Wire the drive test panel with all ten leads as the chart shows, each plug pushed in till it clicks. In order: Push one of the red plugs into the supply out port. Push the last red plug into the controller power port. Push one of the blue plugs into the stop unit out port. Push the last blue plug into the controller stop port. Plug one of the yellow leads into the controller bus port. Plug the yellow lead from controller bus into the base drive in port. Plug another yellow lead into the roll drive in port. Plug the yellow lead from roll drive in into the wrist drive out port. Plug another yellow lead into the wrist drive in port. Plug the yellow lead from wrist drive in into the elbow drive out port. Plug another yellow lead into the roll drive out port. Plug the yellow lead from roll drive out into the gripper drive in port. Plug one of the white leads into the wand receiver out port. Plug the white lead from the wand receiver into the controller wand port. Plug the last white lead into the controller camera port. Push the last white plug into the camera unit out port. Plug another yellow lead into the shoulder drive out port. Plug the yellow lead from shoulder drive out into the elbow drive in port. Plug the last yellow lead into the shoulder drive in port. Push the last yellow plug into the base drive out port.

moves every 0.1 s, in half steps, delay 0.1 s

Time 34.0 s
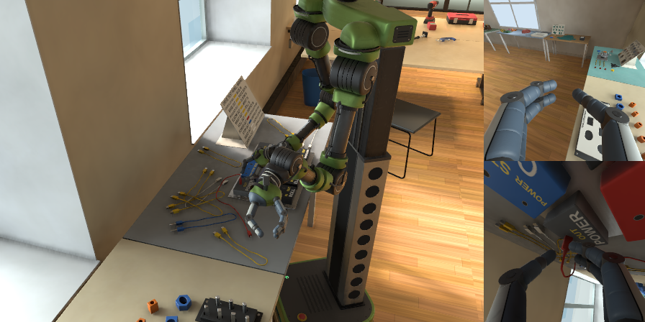C533 R502807691434573485550529419023t500479645i512516646m488522647e607722726 L516700470503535406400508500024t500521645i512480646m488480646e576731574

R514380503
R507368503i500501500
R503360501
R500358500
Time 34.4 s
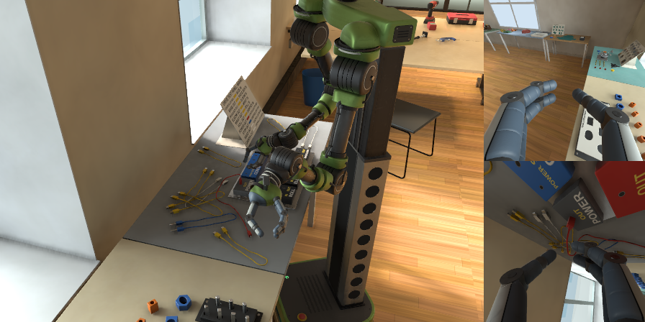C533 R505789692434573485550529419023t500479646i512519647m488520646e613716733 L516700470503535406400508500024t500521645i512480646m488480646e576731574

R500366500
R500382500
R500408500
R500434500
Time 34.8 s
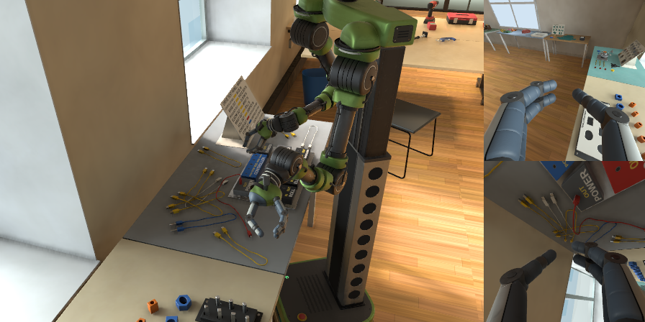C533 R505768692434573485551529419024t500479646i512520647m488520646e617712737 L516700470503535406400508500024t500521645i512480646m488480646e576731574

R501462502
R501482502
hold
hold
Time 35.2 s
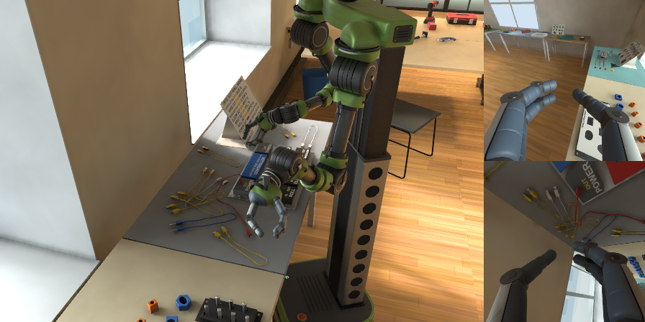C533 R505760692434573485550529419024t500479646i512520647m488520646e618711738 L516700470503535406400508500024t500521645i512480646m488480646e576731574

hold
B498501505
B494505518
B488510536
B483514551
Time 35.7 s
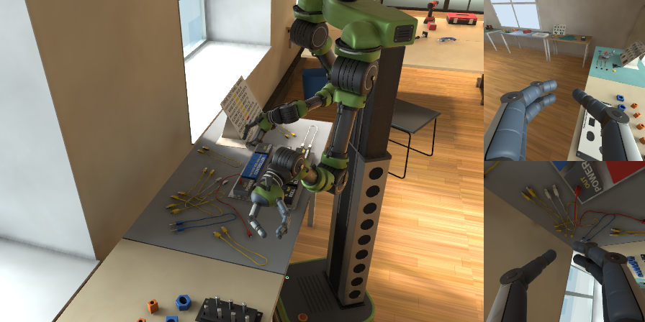C533 R504760690434573484552529420024t500479646i512520647m488520646e618711738 L520700469505535406400509498024t500521645i512480646m488480646e579731574

B479516561
B478516563
B480515558
B484512545
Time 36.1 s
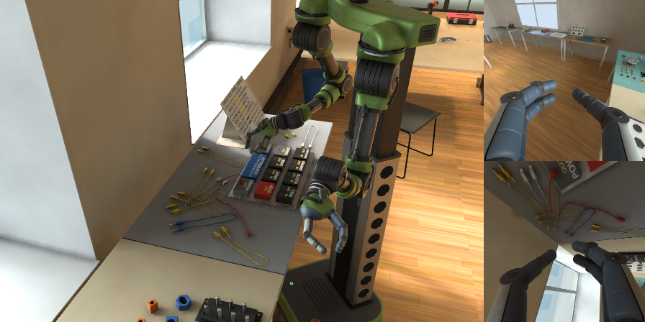C533 R509759669437573473564529429024t500479646i512520647m488520646e612711736 L561700453520535409402508481024t500521645i512480646m488480646e601731567

B491507527
hold
hold
hold
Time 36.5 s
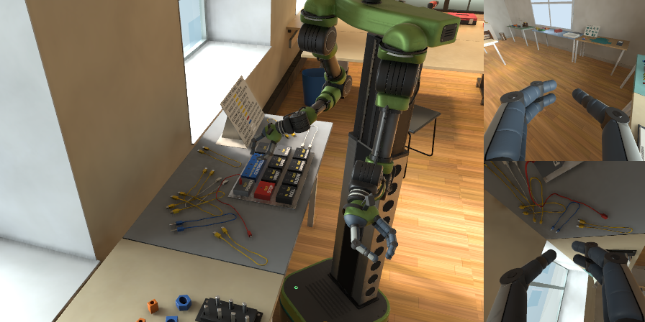C533 R514759659440573468570530435024t500479646i512520647m488520646e610711733 L584700448528535411404508473024t500521645i512480646m488480646e613731565

hold
hold
hold
hold
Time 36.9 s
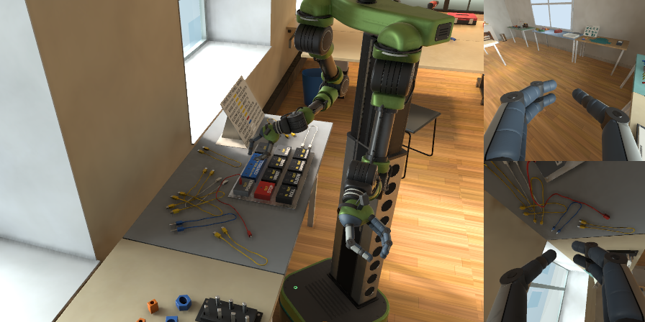C533 R512760659440573468570529435024t500479646i512520647m488520646e609711734 L582700449528535411404509473024t500521645i512480646m488480646e613731565

hold
hold
hold
R500512500498504497500
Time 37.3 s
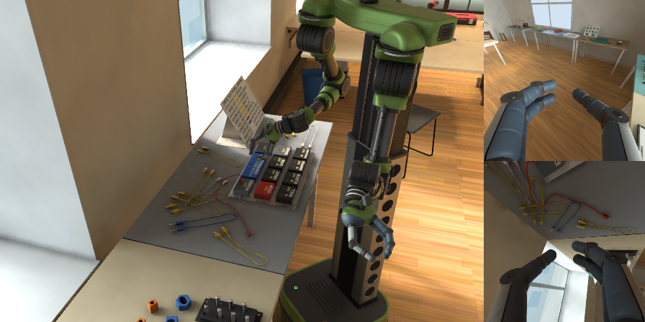C533 R513759659440573468570529435024t500479646i512520647m488520646e610711734 L583700448528535411404508473024t500521645i512480646m488480646e613731565

R501524497493508493500
R502548492488516484500
R502570487481522476500
R501594483475530466500
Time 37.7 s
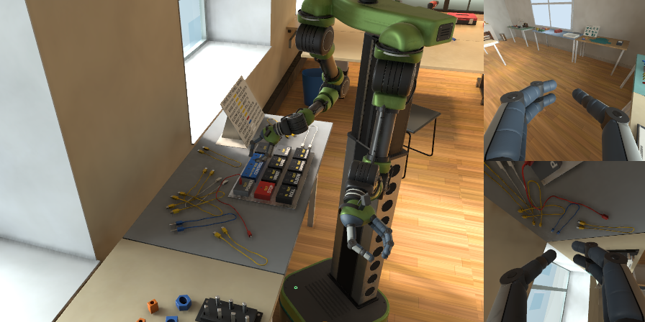C533 R512763659441574468569525432024t500479646i512520647m488520646e609712732 L582700448528535411404508473024t500521645i512480646m488480646e613731565

R501608478472536461500
R502614473470540458500
R504612467470542455500
R505608466470544455500
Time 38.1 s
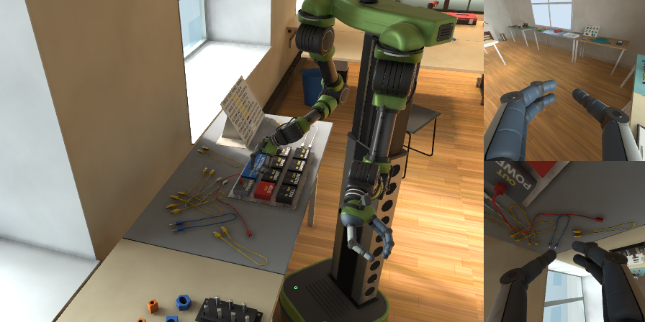C533 R513779655450580467558502419024t500479646i512520647m488520646e607718723 L582700448528535411404508473024t500521645i512480646m488480646e613731565

R506600464472544454500
R507594461472544454500
R504586457472544454500
R502578454474544453500
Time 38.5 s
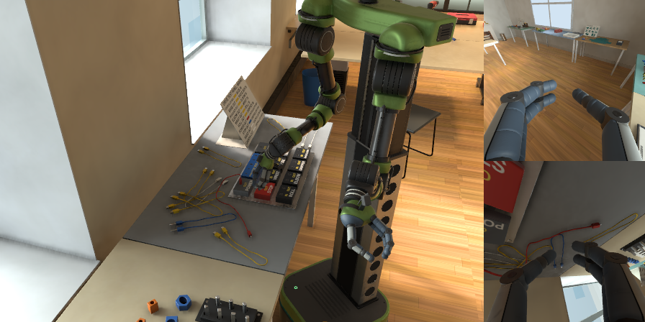C533 R513795649461585464534477409024t500479646i512520647m488520646e601725712 L582700448528535411404508473024t500521645i512480646m488480646e613731565

R501572452474544453500
R500562451474544453500
R501556448475544452500
R498546447476542454500
